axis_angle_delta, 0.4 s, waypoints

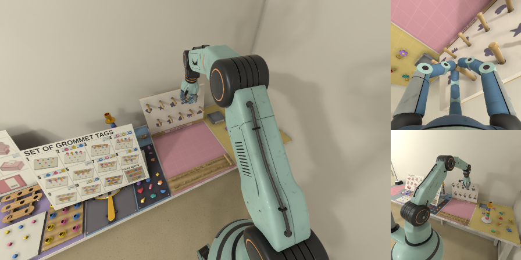R 674 -77 1071, 24 1 -97, 93 30 23, 8, tips 0 -9 143, 13 5 145, -13 5 145. Base. Head -25 47. Camera 42 176 1562, 62 -29 -73, -42 -91 0

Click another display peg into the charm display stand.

position: 0.7 0.0 0.1; rotation: -0.12 -0.99 -0.05 0.1; gripper: 0.0; thumb: 0.0 0.7 -0.4; index: -1.7 -0.5 -1.0; middle: 1.7 -0.6 -1.0
base: 0.0 0.0 0.0
